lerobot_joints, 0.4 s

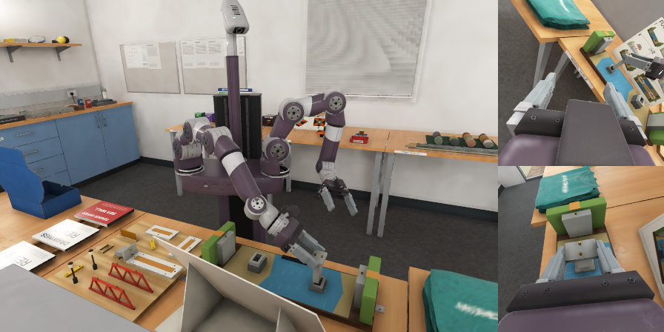R joints -41 54 26 53 105 26 57, 510 330 106, 28 80 -53, 94 -33 0, 55. L joints 100 23 45 123 -82 -67 12, 221 444 107, 89 22 -41, 38 -86 36, 94. Torso joints 647. Base. Camera 1240 256 651, -93 -14 -35, -14 99 -3
{"right_j1.pos": -41.1, "right_j2.pos": 54.0, "right_j3.pos": 26.0, "right_j4.pos": 52.5, "right_j5.pos": 104.8, "right_j6.pos": 25.8, "right_j7.pos": 57.0, "right_grip.pos": 59, "left_j1.pos": 100.3, "left_j2.pos": 22.5, "left_j3.pos": 44.7, "left_j4.pos": 122.9, "left_j5.pos": -82.0, "left_j6.pos": -66.9, "left_j7.pos": 11.9, "left_grip.pos": 100, "t1.pos": 646.9, "forward.pos": 0.0, "left.pos": 0.0, "turn_left.pos": 0.0}

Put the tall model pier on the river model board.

{"right_j1.pos": -41.4, "right_j2.pos": 54.4, "right_j3.pos": 27.1, "right_j4.pos": 51.3, "right_j5.pos": 106.7, "right_j6.pos": 26.5, "right_j7.pos": 55.2, "right_grip.pos": 47, "left_j1.pos": 100.3, "left_j2.pos": 22.5, "left_j3.pos": 44.7, "left_j4.pos": 122.9, "left_j5.pos": -82.0, "left_j6.pos": -66.9, "left_j7.pos": 11.9, "left_grip.pos": 100, "t1.pos": 647.0, "forward.pos": 0.1, "left.pos": 0.2, "turn_left.pos": 0.0}
